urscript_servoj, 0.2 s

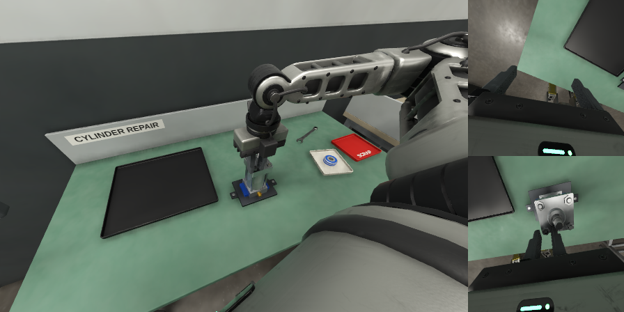R joints 111 70 -109 135 -84 85 -105, 309 -243 159, 0 1 -100, -18 -98 0, 20. L joints -31 133 36 111 123 -75 42, 395 257 253, 0 0 -100, 0 -100 0, 110. Torso joints 449. Base. Head -33 45. Camera 109 -44 475, 59 -39 -71, -54 -84 0
servoj([1.9299, 1.2138, -1.9013, 2.3588, -1.4731, 1.4855, -1.8362]) # right
rq_move(209) # right
servoj([-0.5441, 2.3260, 0.6286, 1.9445, 2.1485, -1.3044, 0.7273]) # left
rq_move(0) # left
set_torso([0.449])
set_base([0.000, 0.000, 0.0000])
set_head([-0.5752, 0.7838])

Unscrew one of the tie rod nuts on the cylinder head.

servoj([1.9121, 1.2040, -1.8822, 2.3579, -1.4754, 1.4882, -1.3402]) # right
rq_move(193) # right
set_base([0.000, 0.000, -0.0001])
set_head([-0.5735, 0.7837])
